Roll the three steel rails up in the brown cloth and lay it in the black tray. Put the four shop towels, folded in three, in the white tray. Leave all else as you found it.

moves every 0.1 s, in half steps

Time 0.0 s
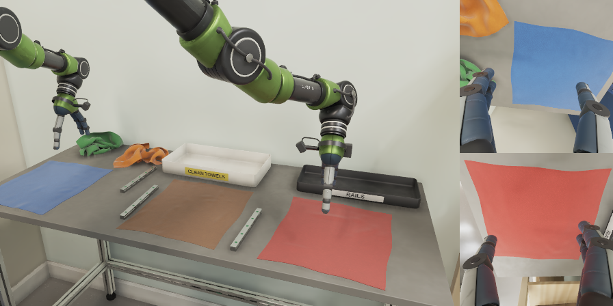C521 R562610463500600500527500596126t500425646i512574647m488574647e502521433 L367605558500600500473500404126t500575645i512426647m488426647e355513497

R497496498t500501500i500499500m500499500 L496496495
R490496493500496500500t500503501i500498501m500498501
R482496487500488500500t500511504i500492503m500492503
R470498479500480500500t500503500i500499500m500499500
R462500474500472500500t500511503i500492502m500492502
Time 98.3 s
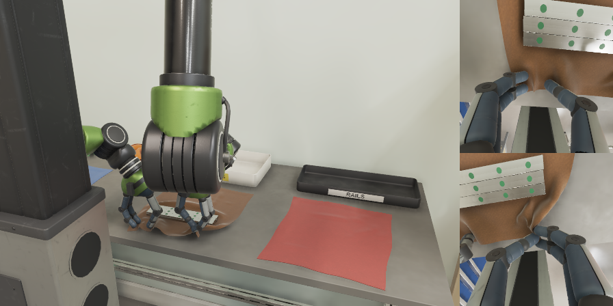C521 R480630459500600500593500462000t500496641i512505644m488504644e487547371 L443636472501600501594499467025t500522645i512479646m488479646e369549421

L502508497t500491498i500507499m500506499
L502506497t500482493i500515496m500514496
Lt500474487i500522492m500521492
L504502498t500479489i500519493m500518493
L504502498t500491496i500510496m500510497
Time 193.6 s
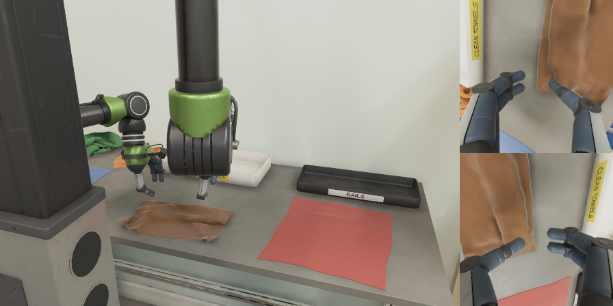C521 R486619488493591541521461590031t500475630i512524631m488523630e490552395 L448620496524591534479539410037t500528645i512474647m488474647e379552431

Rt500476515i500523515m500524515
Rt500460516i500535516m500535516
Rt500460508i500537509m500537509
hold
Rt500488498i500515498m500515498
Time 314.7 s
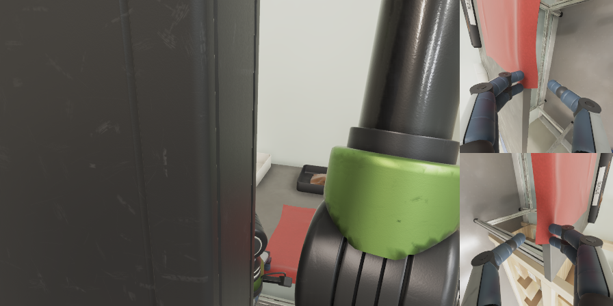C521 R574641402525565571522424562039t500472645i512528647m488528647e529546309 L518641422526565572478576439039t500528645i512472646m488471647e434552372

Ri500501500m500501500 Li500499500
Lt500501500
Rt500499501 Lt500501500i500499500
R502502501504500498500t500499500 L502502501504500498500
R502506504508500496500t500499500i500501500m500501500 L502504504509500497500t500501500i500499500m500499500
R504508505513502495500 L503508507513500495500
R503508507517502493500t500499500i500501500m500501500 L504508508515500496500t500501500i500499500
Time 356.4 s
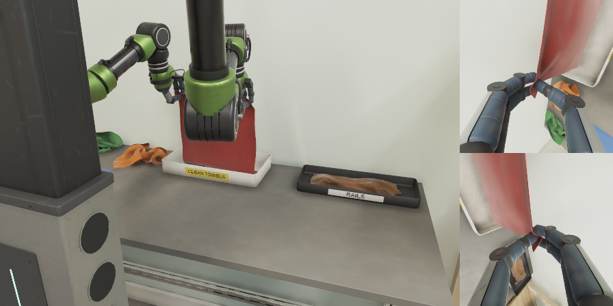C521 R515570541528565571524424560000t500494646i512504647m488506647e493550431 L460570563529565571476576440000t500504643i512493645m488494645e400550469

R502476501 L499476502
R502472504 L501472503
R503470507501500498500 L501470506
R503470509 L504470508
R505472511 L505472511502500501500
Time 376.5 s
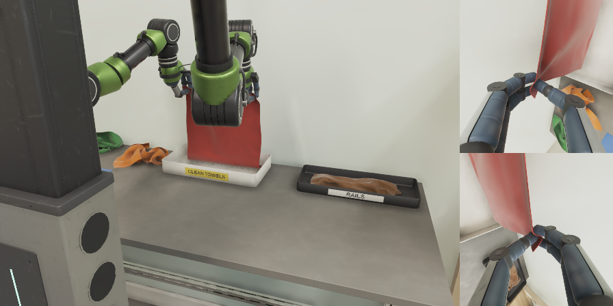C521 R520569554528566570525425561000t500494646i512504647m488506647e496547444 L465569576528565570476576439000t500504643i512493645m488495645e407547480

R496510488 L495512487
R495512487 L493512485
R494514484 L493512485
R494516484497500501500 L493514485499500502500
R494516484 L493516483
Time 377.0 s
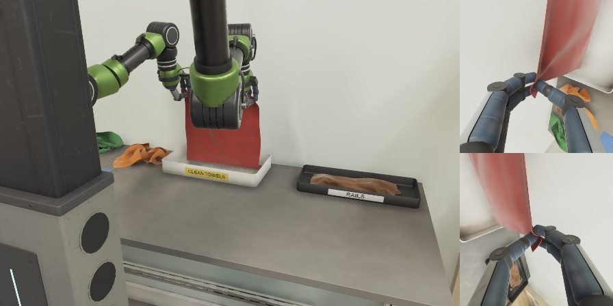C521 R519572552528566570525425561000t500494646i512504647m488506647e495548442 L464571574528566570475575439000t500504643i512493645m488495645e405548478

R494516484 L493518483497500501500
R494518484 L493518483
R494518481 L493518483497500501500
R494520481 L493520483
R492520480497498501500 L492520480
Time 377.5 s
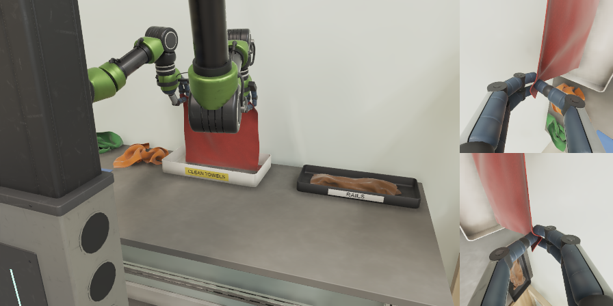C521 R518575549528567569525425562000t500494646i512504647m488506647e495549438 L463575571527567569475574438000t500504643i512493645m488495645e404548475

R492520480 L492522480497500501500
R492522480496500502500 L492522480
R492524480 L492524480496500502500
R492526480496500502500 L491526482
R494524484 L491524484496500502500
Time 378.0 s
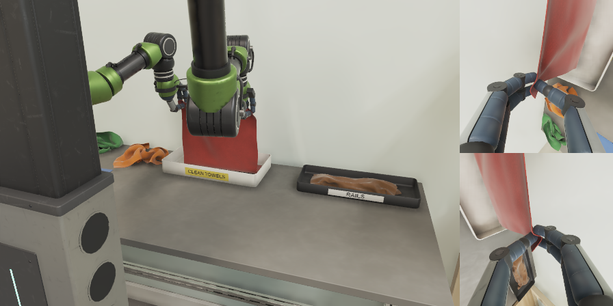C521 R517580545527568568526427563000t500494646i512504647m488506647e494550435 L461580567527569568474573436000t500504643i512493645m488495645e402549472

R496524488497500501500 L494524488
R499524494497500501500 L497524493497500501500
R500526500 L500526500497500501500
R503524507497500501500 L501524506
R503524509 L503524509497500501500
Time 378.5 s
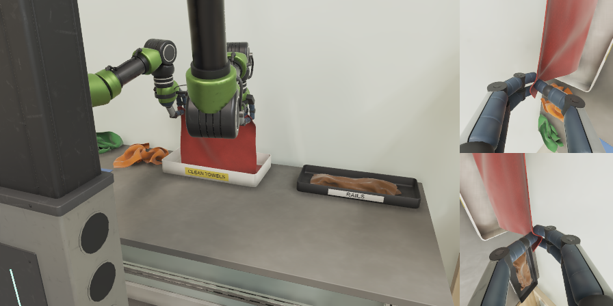C521 R516585545527570567526428565000t500494646i512504647m488506647e494550435 L461585566526570566474571435000t500504643i512493645m488495645e401550472

R506524512497500501500 L504524512
R507524515 L505524513497500501500
R509524516497500501500 L506524516497500501500
R507524517496500502500 L507524517496500502500
R509522518 L508524520
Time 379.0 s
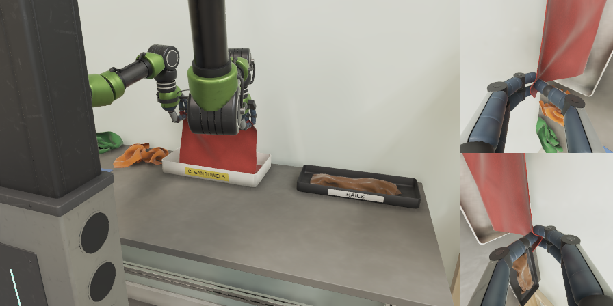C521 R518590548527571565526430566000t500494646i512504647m488506647e495549438 L462590569526572565474570434000t500504643i512493645m488495645e403549475

R510522521496500502500 L508522523496500502500
R510522524 L509522526
R510522524496500502500 L509522526496500502500
R511522527 L509522526
R512522525496500502500 L509522526496500502500
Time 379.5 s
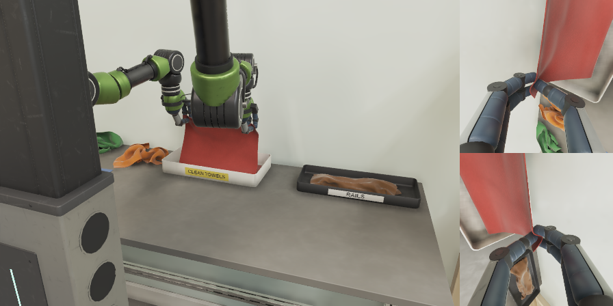C521 R520595553526573563527432568000t500494646i512504647m488506647e496547444 L464595574525573563473568432000t500504643i512493645m488495645e406547480

R510522524 L509520526
R510522524497500501500 L510520524497500501500
R510522521497500501500 L508520523497500501500
R510520521496500502500 L508520523496500502500
R508520520496500502500 L508520520
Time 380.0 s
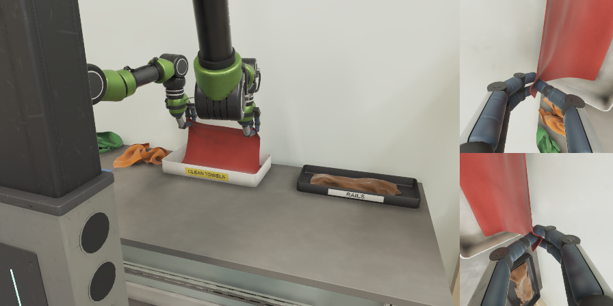C521 R521599557525575562528433569000t500494646i512504647m488506647e497545450 L466599580524575562472566430000t500504643i512493645m488495645e409544485

R510518521496500502500 L508520520496500502500
R509520518 L508520520
R509518518497500501500 L508520520497500501500
R507518517497500501500 L506520519496500502500
R509516518496500502500 L506518519
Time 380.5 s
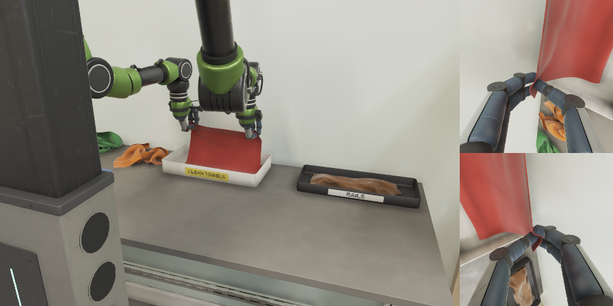C521 R523603562524576560529435571000t500494646i512504647m488506647e499542456 L468604584523577560471564429000t500504643i512493645m488495645e413541491

R507518517 L506516516496500502500
R507516517496500502500 L506516516
R506516516 L506516516497500501500
R507514515497500501500 L506514516497500501500
R505514513497500501500 L505514513
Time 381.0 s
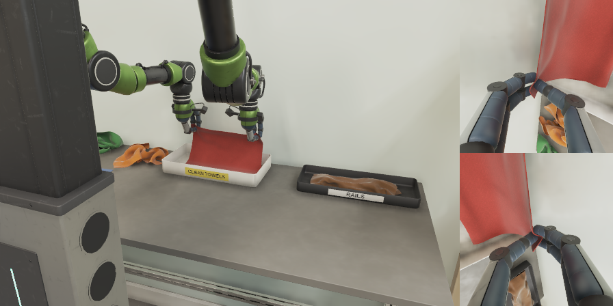C521 R525607566523578558529437572000t500494646i512504647m488506647e500538461 L470607587523578558471562428000t500504643i512493645m488495645e416538496

R505512511 L504512512497500501500
R504508508 L502508508
hold
hold
R499498497
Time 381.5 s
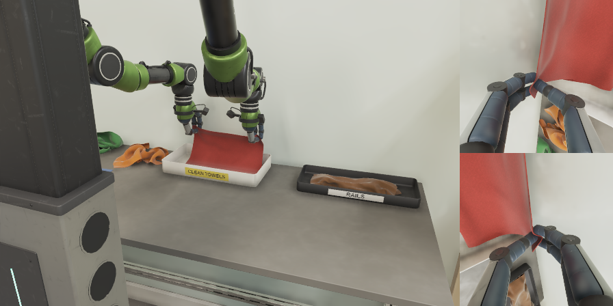C521 R526609567523578557529438573000t500494646i512504647m488506647e501536465 L470609589522579557471561427000t500504643i512493645m488495645e417536499

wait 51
L499498497
R502498501500498500500
R504498505 L501498498500498500500
R506498509500496500500 L503498499500496500500
R508498510500496500500
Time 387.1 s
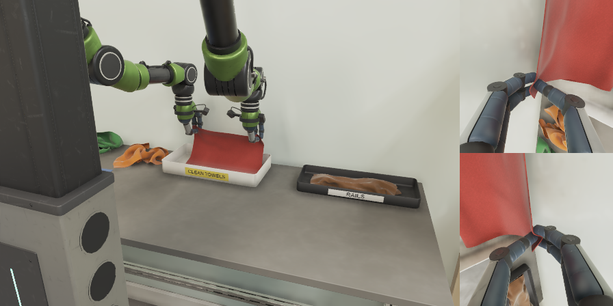C521 R526609568523578558529438573000t500494646i512504647m488506647e502535466 L470609589522579557471561426000t500504643i512493645m488495645e417535499

R509500511500494500500 L503500499500496500500
R508498513500494500500 L503500499500494500500
R508498513500494500500 L503500499500494500500
R508500510500494500500 L501500498501492498500
R507500507498492499500 L501500498
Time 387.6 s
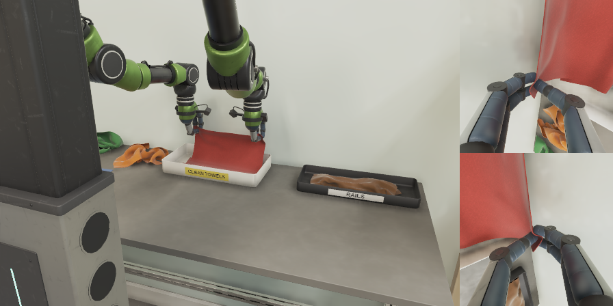C521 R527609571520579558526438574000t500494646i512504647m488506647e503533469 L471609590520579558474561425000t500504643i512493645m488495645e418535500

R504502505 L499502497498494499500
R502504501497494501500 L499506497
R500508500 L499508497497498501500
R501510498496498502500 L498512499
R499512497 L498512499497500501500
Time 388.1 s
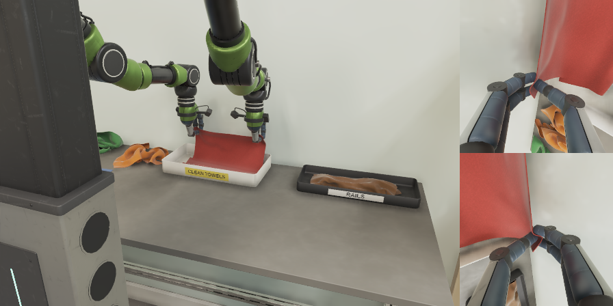C521 R528611572518580558523439576000t500494646i512504647m488506647e504531472 L471611590519580558476561424000t500504643i512493645m488495645e419534500

R499514497 L498514499
R498514496497500501500 L498514499497500501500
R499514497 L498514496
R499512497497500501500 L498512496497500501500
R499514494 L496512495496500502500
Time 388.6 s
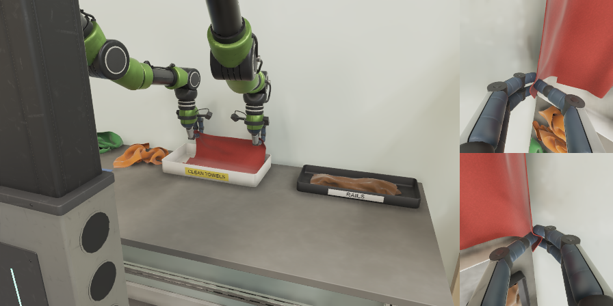C521 R528614572518581556524441577000t500494646i512504647m488506647e505528475 L471614590518581556476559423000t500504643i512493645m488495645e420532502

R497512493496500502500 L497512493
R497512491 L496512492496500502500
R497510491496500502500 L497512491
R497510486 L495510489497500501500
R496508488497500501500 L496510488497500501500
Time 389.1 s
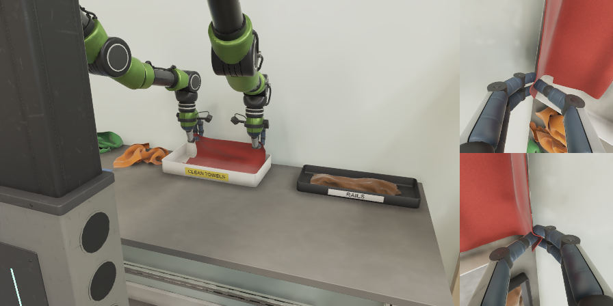C521 R528617571517582555524443578000t500494646i512504647m488506647e505526476 L471617589517582554475557422000t500504643i512493645m488495645e421531504

R496508485497500501500 L495508487496500502500
R496508485497500501500 L495508487
R496508485497500501500 L495508487496500502500
R496508485496500502500 L495508487
R496508485 L496508485497500501500
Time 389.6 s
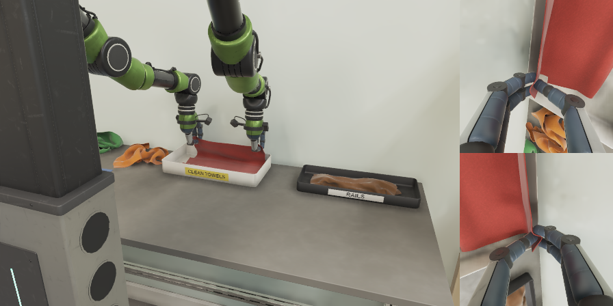C521 R527619569516583553525444579000t500494646i512504647m488506647e505527476 L471619587517583553474555421000t500504643i512493645m488495645e421531504

R496506485494500501500 L496506485497500501500
R494506484 L494506484496500499500
R494506484 L493506485
R495506482497500501500 L493508485497500501500
R495506482497500501500 L493508485496500502500
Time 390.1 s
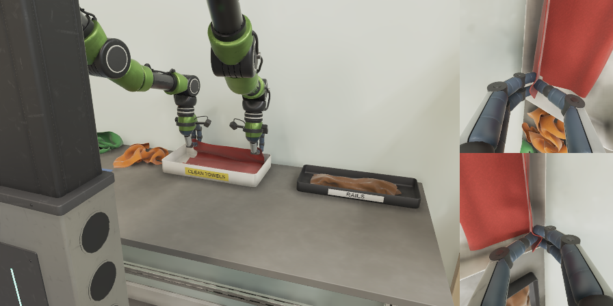C521 R526621567516585551525447581000t500494646i512504647m488506647e505527476 L470621584517585551475553419000t500504643i512493645m488495645e421532503

R496506485497500501500 L494506484
R496506485497500501500 L494506484496500502500
R496506485496500502500 L494506484
R495504482 L494506484497500501500
R495504482496500502500 L494504484497500501500
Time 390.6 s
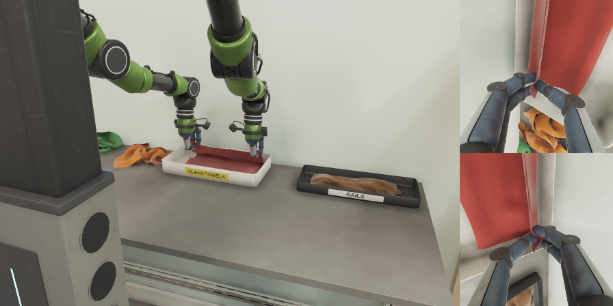C521 R526623564515586549526449582000t500494646i512504647m488506647e505528475 L469623582515586549474551418000t500504643i512493645m488495645e420532502

R495504482 L494504484497500501500
R495504482497500501500 L494504484497500501500
R494506484497500501500 L493506485496500502500
R494506484497500501500 L493506485
R494504484497500501500 L493506485496500502500
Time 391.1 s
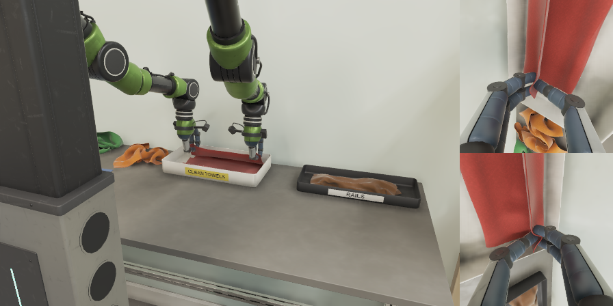C521 R525624562514587547526451583000t500494646i512504647m488506647e504529473 L468624579515587547473549417000t500504643i512493645m488495645e420533501

R494504484497500501500 L494506484
R494504484497500501500 L494504484497500501500
R495506482497500501500 L494504484497500501500
R495506482497500501500 L494504484497500501500
R495506482497500501500 L494506484497500501500
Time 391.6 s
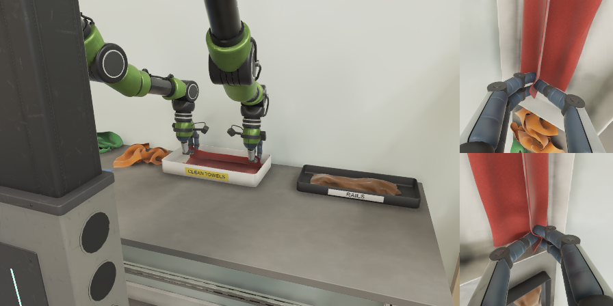C521 R524625559514588545526453584000t500494646i512504647m488506647e504531471 L467625577514588545473547416000t500504643i512493645m488495645e419534500

R494504484497500501500 L494506484497500501500
R494504484496500502500 L494504484497500501500
R496504485 L494504484497500501500
R495504482497500501500 L494504484497500501500
R495504482497500501500 L494506484497500501500
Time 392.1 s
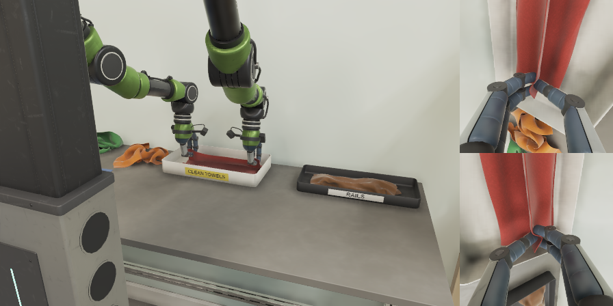C521 R523627556513589543527455585000t500494646i512504647m488506647e503532470 L467627574514589543473545415000t500504643i512493645m488495645e419535498

R495504482497500501500 L494506484497500501500
R494504484497500501500 L493504485497500501500
hold
hold
hold
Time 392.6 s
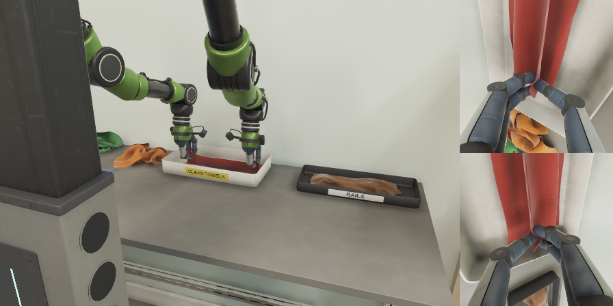C521 R522628554513590542527456586000t500494646i512504647m488506647e503533469 L466628572514590542473544414000t500504643i512493645m488495645e418536497

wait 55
Rt500517492i500487494m500487494 Lt500491496m500508497
R501498496497500501500t500511495i500492496m500491496 L499498497497500501500t500497498i500504498m500503498
Rt500498498i500503498m500501498 Lt500505501i500498500m500497500
R502496497t500497499i500503499m500501499 L497496498t500509502i500494501m500493501
R501496496497500501500t500489500i500511500m500509500 L497498498497500501500t500513503i500491502m500490502
Rt500493501i500507500m500506500 L496496495t500509502i500493501m500493501
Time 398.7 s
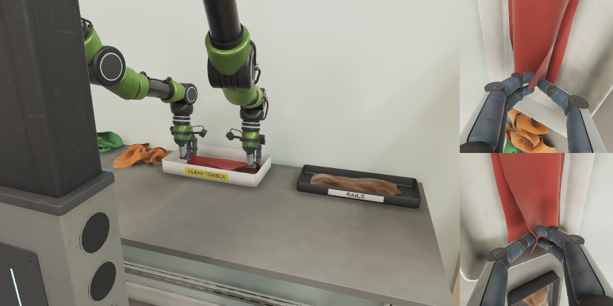C521 R523628554513590541527457586001t500490645i512508646m488509647e503532470 L466628572513590541473543414007t500512645i512488646m488489646e418536498

R499496494497500501500t500491500i500510500m500509500 L496496495497500501500t500507501i500494501m500494501
R499494494t500497500i500504500m500504500 Li500496500m500496500
R499494494497500501500t500494500i500506500m500507500 L496496495496498502500t500504500i500495500m500495500
R497494493 L498494496i500497500
R497494493496502502500 L497494493496500502500
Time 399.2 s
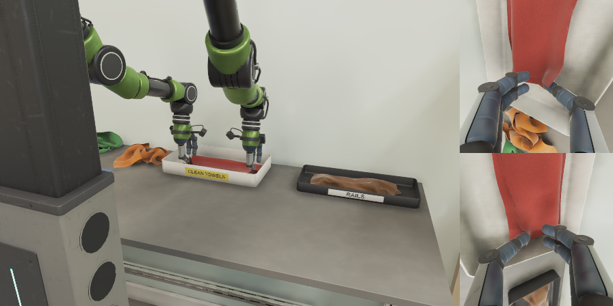C521 R523627553512591539527459587019t500481645i512518646m488518647e504532470 L465627571513591539473541413021t500520646i512481647m488481647e419535498

R495492489493502503500i500502500 L496492492493500503500t500501500i500499500
R495492487491502503500t500499500 L494492488493502503500
R493490483491500503500 L491490484491500503500
R492488480491500503500 L492488480491500503500
R490486476491500503500i500501500m500501500 L492486477491500503500t500501500i500499500m500499500
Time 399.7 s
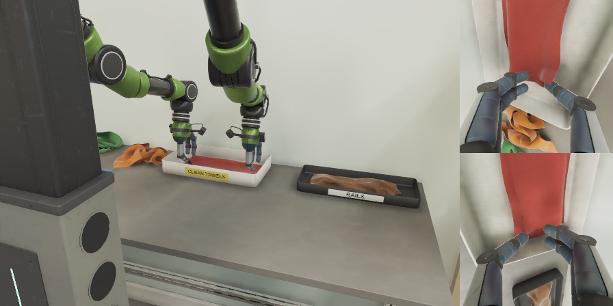C521 R522626551511593534528464589025t500478646i512520646m488520647e504532470 L464626569511593534472536411024t500521646i512480647m488480647e418535499

R490486476491500503500 L492486477491502503500
R490484476492502504500t500499500 L492486477491502503500
R490482476496502502500 L492482480494502501500
R490480476 L491480482
R490476476501502498500 L491476482503502499500
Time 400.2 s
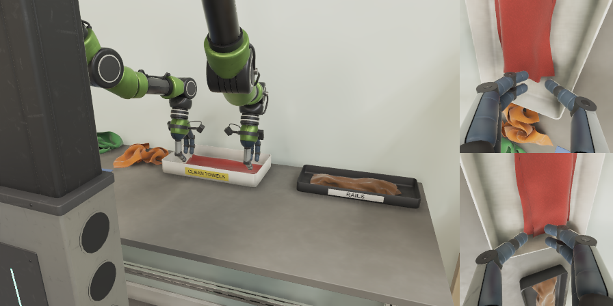C521 R520623547510595530530469590026t500478646i512521646m488521647e503535466 L463623566510595529471531410026t500522646i512479647m488479647e417537496

R490472476504502498500i500501500m500501500 L492472480t500501500i500499500m500499500
R490468476 L492468480506502499500
R491466474506502499500 L492468480506502499500
R489466473509502497500 L490468479509502497500
R489468470513504495500t500499500i500501500 L489468478513504495500i500499500m500499500
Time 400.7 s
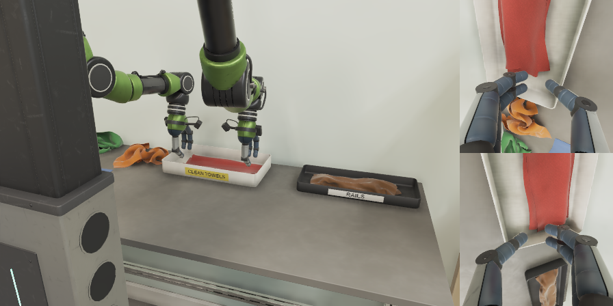C521 R518618543511594533530466589027t500477646i512522646m488522647e500541457 L462618562511594532470534411028t500523646i512478647m488478647e413542489

R486468468517504493500 L488466475517504493500
R485466465520506492500 L488464475520504492500
R485464463523506492500 L488464472523504492500
R483464461523504492500t500499500m500501500 L488464472523506492500t500501500
R484464460523504492500 L489464470523506492500
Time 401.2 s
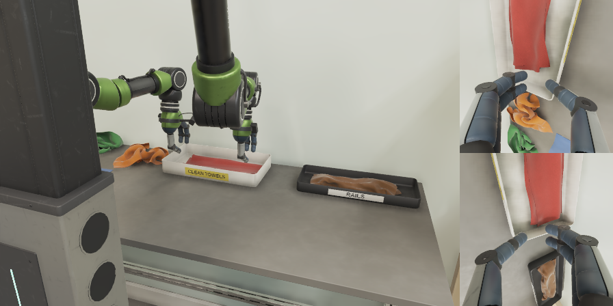C521 R516611537517588544531453583029t500476646i512523647m488522647e496548442 L460611558517588544469547417029t500523646i512477647m488477647e406548478

R485466463520504492500 L488464472520506492500
R489474470 L490474479516504494500
R493484483509502497500
hold
hold
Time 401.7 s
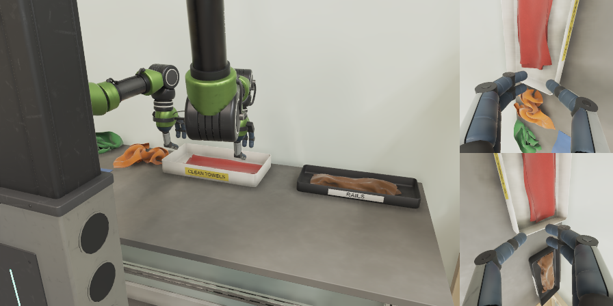C521 R514607532521583552531444577030t500476646i512523647m488523647e494550431 L458607554521583552469556423030t500524646i512477647m488477647e400550470

hold
hold
hold
hold
hold
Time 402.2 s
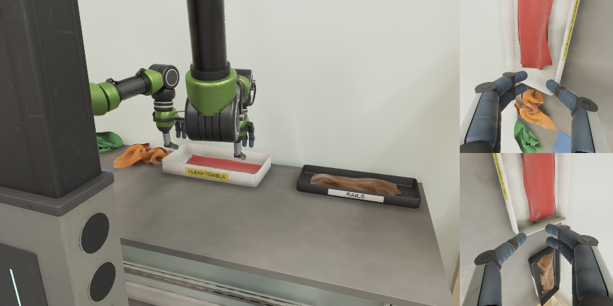C521 R514607532521583552531444577030t500476646i512523647m488523647e494550431 L458607555521583552469556423030t500524646i512477647m488477647e400550470

L501498496
hold
hold
hold
hold
L480500491497500501500
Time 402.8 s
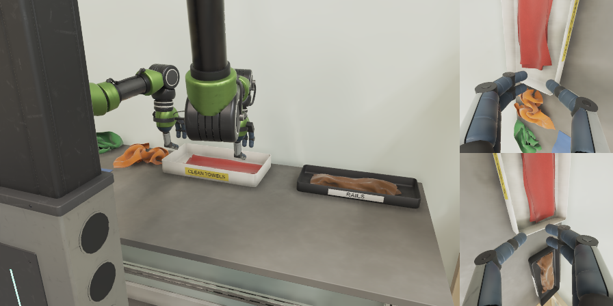C521 R514607532521583552531444577030t500476646i512523647m488523647e494550431 L458607554521583552469556423030t500524646i512477647m488477647e400550469

L463500484
L444500476496498502500
L435500472
L427502469496498502500
L421504467
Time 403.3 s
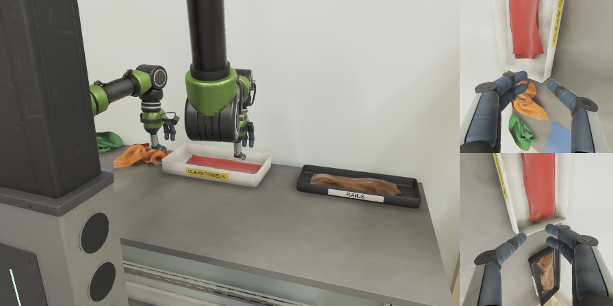C521 R514607532521583552531444577030t500476646i512523647m488523647e494550431 L448607550520584550469554421030t500524646i512477647m488477647e395551464

L416506466494498501500
L414506467494498501500
L411508467493498503500
L409510466t500499500
L409512466495500504500
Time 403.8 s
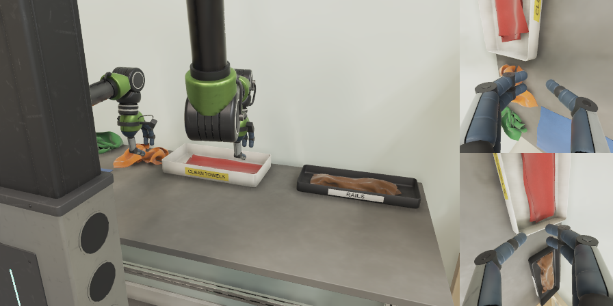C521 R514607532521583552531444577030t500476646i512523647m488523647e494550431 L431609544519586547469550419029t500524646i512477647m488477647e389552455

L406512467495498504500
L405514468495498504500
L405516468493498503500
L406518471493498503500
L407518472492498504500
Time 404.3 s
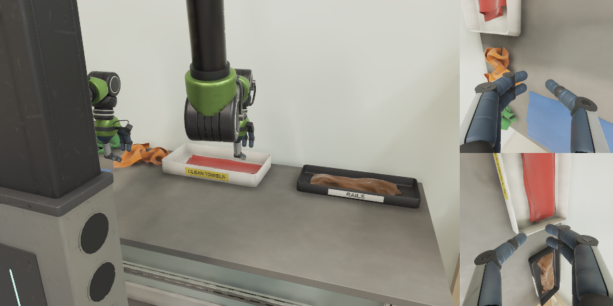C521 R514607532521583552531444577030t500476646i512523647m488523647e494550431 L413612538517589543469546417029t500523646i512477647m488477647e386552446

L405522473492498504500
L403526474491500506500
L402532476489500505500
L403538479489500505500
L410540482489500505500
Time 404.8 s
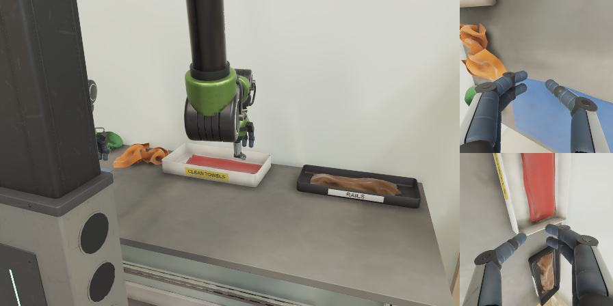C521 R514607532521583552531444577030t500476646i512523647m488523647e494550431 L394618533515592537468540414029t500523646i512477647m488477647e388551442

L419542483491500506500
L434544486491500506500
L448544488491500506500
L461546490
L471546492
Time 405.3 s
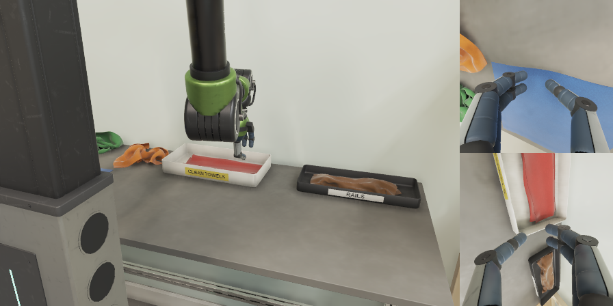C521 R514607532521583552531444577030t500476646i512523647m488523647e494550431 L383627531513594532467534412029t500523646i512477647m488477647e389552444

L480546494
L488542496
L492530497
hold
hold
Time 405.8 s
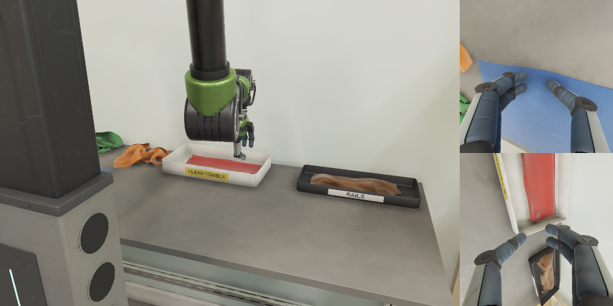C521 R514607532521583552531444577030t500476646i512523647m488523647e494550431 L380633531512594532467534412029t500523646i512477647m488477647e389552446

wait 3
L499500497
L499502497
hold
L502502497t500501500
L514502490
L527502485t500502500
L539502479t500502500
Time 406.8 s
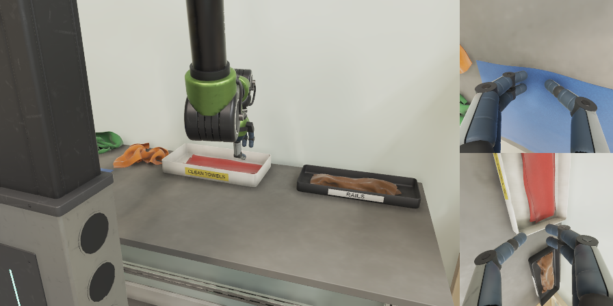C521 R514607532521583552531444577030t500476646i512523647m488523647e494550431 L382634530512594532467534412027t500522645i512477647m488477647e389552445

L545502473t500503500
L548502473
L547502471
L548502473t500503501
L548502473t500504501
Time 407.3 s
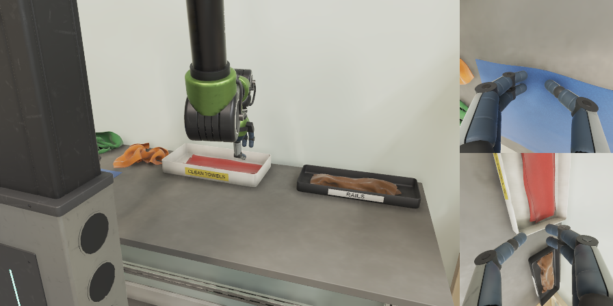C521 R514607532521583552531444577030t500476646i512523647m488523647e494550431 L390634525511594532467534412028t500522644i512477647m488477647e388551440

L548502473
L547502471
L547502471t500504502
L549502471
L549502471
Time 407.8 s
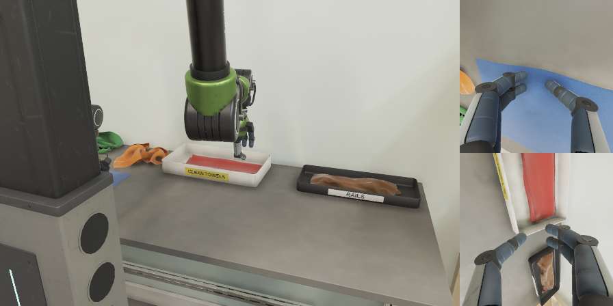C521 R514607532521583552531444577030t500476646i512523647m488523647e494550431 L399634521511594532467534412028t500522645i512477647m488477647e386551437

L549504471t500505502
L547504471
L547502471
L547502471
L549502471t500506502
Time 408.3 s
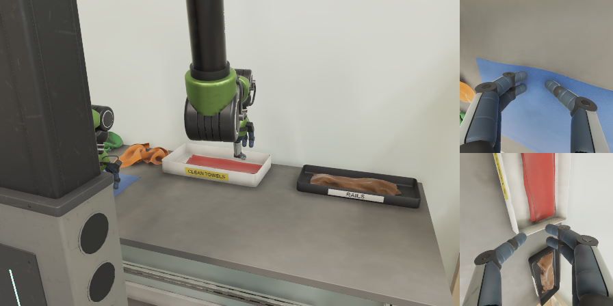C521 R514607532521583552531444577030t500476646i512523647m488523647e494550431 L408634516511594532467534412028t500522646i512477647m488477647e382550435

L549504471
L548504470t500506501
L547504471
L545502473
L534502480
